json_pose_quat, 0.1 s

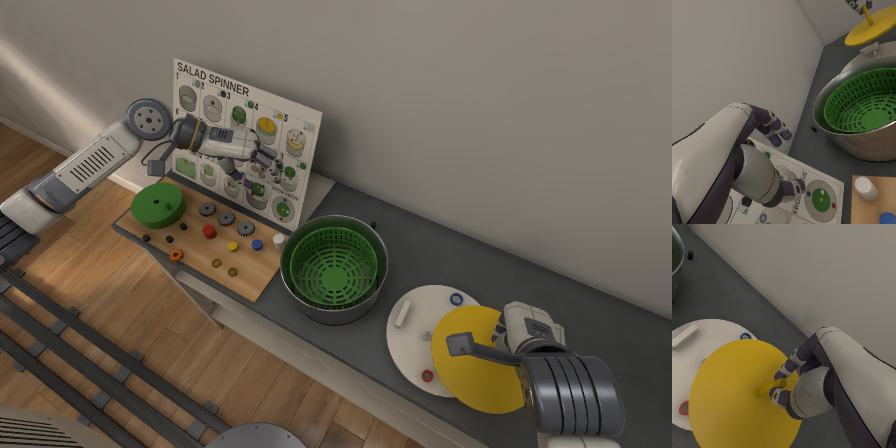R 497 -329 170, 0 0 -100, 99 11 0, 1, tips 15 34 124, 17 55 126, 6 45 63, -10 42 56, -22 42 51. L 582 186 197, 17 -30 -94, -47 81 -34, 50, tips 15 -14 125, 24 -80 125, 6 -79 125, -10 -40 66, -21 -39 59. Base. Camera 241 -194 753, 47 29 -83, 49 -87 -2
{"right": {"position": [0.497, -0.329, 0.170], "rotation": [0.001, 0.665, 0.746, -0.002], "gripper": 0.001, "thumb": [0.015, 0.034, 0.124], "index": [0.017, 0.055, 0.126], "middle": [0.006, 0.045, 0.063], "ring": [-0.010, 0.042, 0.056], "little": [-0.022, 0.042, 0.051]}, "left": {"position": [0.582, 0.186, 0.197], "rotation": [0.042, -0.257, 0.950, -0.169], "gripper": 0.050, "thumb": [0.015, -0.014, 0.125], "index": [0.024, -0.080, 0.125], "middle": [0.006, -0.079, 0.125], "ring": [-0.010, -0.040, 0.066], "little": [-0.021, -0.039, 0.059]}, "base": [0.000, 0.000, 0.000]}

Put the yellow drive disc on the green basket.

{"right": {"position": [0.503, -0.275, 0.190], "rotation": [-0.002, 0.642, 0.766, 0.002], "gripper": 0.000, "thumb": [0.017, 0.049, 0.119], "index": [0.018, 0.041, 0.120], "ring": [-0.010, 0.042, 0.057]}, "left": {"rotation": [0.042, -0.257, 0.950, -0.170], "middle": [0.006, -0.080, 0.125], "ring": [-0.010, -0.040, 0.065]}}
